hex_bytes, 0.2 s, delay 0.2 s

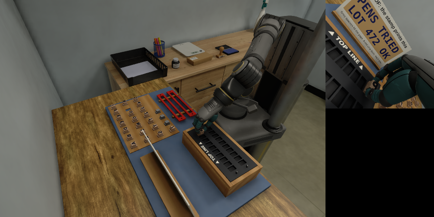R 119 448 415, -14 99 8, -89 -9 -45, 1, tips 18 26 104, 18 51 105, 4 28 69. Base. Camera 550, -1 65 76, 100 1 0

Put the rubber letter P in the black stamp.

7F280782786B899803FFF800800800800800800800800800800800800
